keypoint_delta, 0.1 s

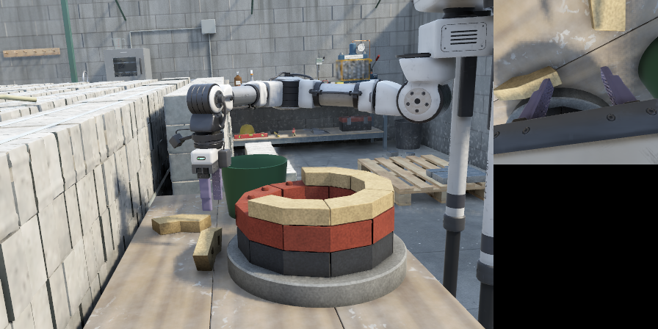R -92 292 971, 0 100 0, 22 0 98, 72. Base. Camera 389, -1 22 98, 100 5 0

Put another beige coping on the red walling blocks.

R465527550500500500500500500
